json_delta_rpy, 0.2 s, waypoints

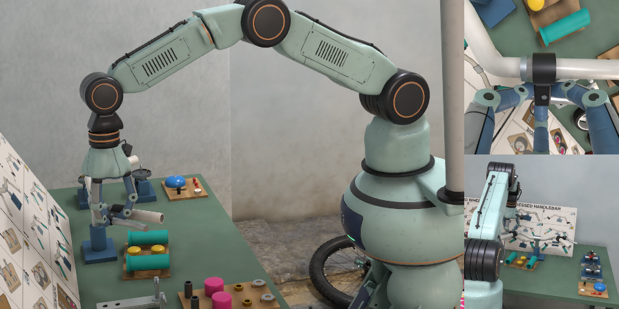R 619 153 155, 0 6 -100, -55 84 5, 18, tips 0 -16 146, 15 10 146, -15 7 145. Base. Camera 575 1472 733, -14 -93 -33, -99 16 -1

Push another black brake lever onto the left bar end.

{"arm": {"position": {"x": 11.3, "y": -4.6, "z": 0.1}, "rotation": {"roll": 0.0, "pitch": -0.3, "yaw": 0.2}, "grip": 0.02, "thumb": {"thumb_x": 0.0, "thumb_y": 20.4, "thumb_z": -11.4}, "index": {"index_x": -24.3, "index_y": -17.3, "index_z": -17.3}, "middle": {"middle_x": 23.0, "middle_y": -11.9, "middle_z": -15.0}}}
